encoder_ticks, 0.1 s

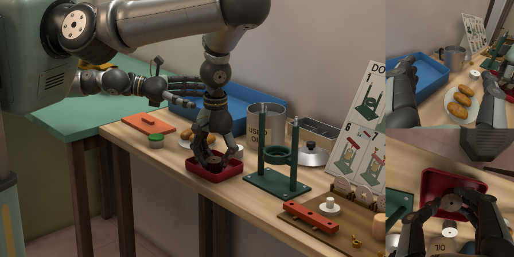R joints -33 109 11 134 -60 -4 44, 338 -379 883, 1 2 -100, -10 100 2, 38, tips 0 -25 145, 23 17 145, 0 30 147, -23 21 146. L joints 29 19 -61 107 -12 -16 127, 497 -211 976, 41 -90 -13, -91 -41 -1, 126, tips 0 76 144, 23 -74 146, 0 -74 147, -23 -75 146. Torso joints 733. Base. Camera -899 -1193 1584, 75 54 -38, 57 -82 -2
1668,3291,2170,3568,1360,2003,2553,38,0,-25,145,23,17,145,0,30,147,-23,21,146,2381,2266,1349,3264,1914,1863,3488,126,0,76,144,23,-74,146,0,-74,147,-23,-75,146,733,0,0,2048

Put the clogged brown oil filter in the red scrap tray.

1665,3291,2170,3567,1362,2003,2553,34,0,-26,145,23,17,144,0,31,147,-23,22,146,2382,2266,1349,3263,1913,1863,3489,126,0,76,144,23,-74,146,0,-73,146,-23,-74,146,732,0,0,2048
